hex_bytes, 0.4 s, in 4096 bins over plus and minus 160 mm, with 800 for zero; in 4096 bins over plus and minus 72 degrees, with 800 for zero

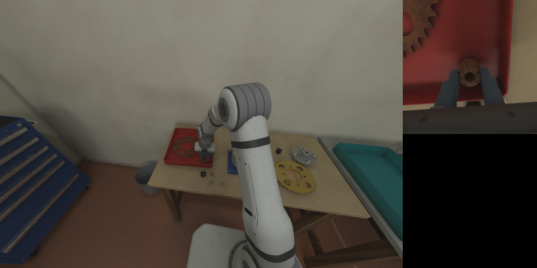R 20 660 508, 0 100 0, 100 0 -9, 28. Base. Head 10 42. Camera 703, 0 67 74, 100 0 0

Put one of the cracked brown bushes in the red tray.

7F67FF861800800800FF1800800800800800
